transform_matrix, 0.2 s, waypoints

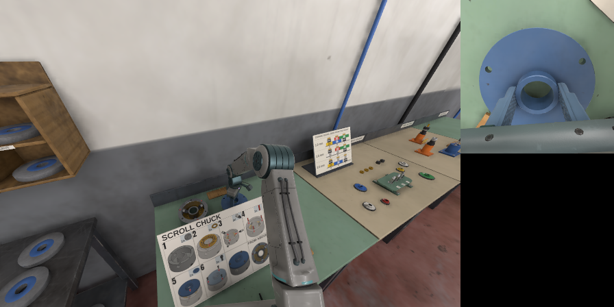R 623 73 65, -1 0 -100, -87 48 0, 54. Base. Camera 15 143 772, 84 -6 -53, -7 -100 0
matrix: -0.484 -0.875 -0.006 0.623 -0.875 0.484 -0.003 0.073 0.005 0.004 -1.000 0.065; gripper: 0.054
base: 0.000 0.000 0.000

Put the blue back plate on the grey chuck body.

matrix: -0.643 -0.766 0.002 0.616 -0.766 0.643 -0.003 0.114 0.001 -0.004 -1.000 0.115; gripper: 0.044
